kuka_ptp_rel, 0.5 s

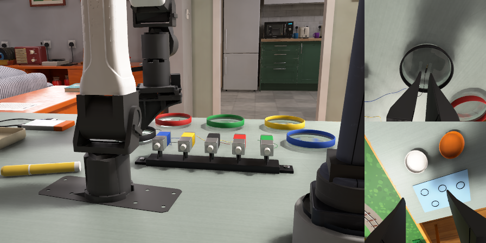R joints 1 23 78 78 90 1, 398 -294 118, 3 0 -100, 1 100 0, 75. L joints -7 3 123 53 90 -75, 309 371 26, 0 0 -100, 93 37 0, 15. Camera -338 56 217, 92 31 -24, 31 -95 -2

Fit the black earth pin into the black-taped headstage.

L: PTP_REL {A1 -0.08, A2 0.05, A3 0.72, A4 -1.20, A5 0.00, A6 0.20}
